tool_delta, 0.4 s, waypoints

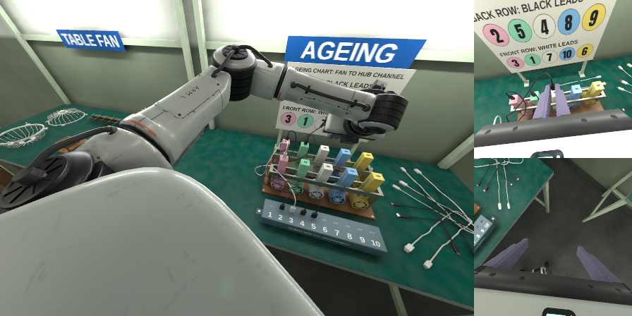R 465 279 -170, 25 97 6, 22 0 -98, 128. L 341 313 469, 24 66 71, 95 0 -32, 11. Base. Head 52 42. Camera 561, 0 67 74, 100 0 0

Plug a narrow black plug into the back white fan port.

R500500500500500500500 L481501539502504498489 B500500500
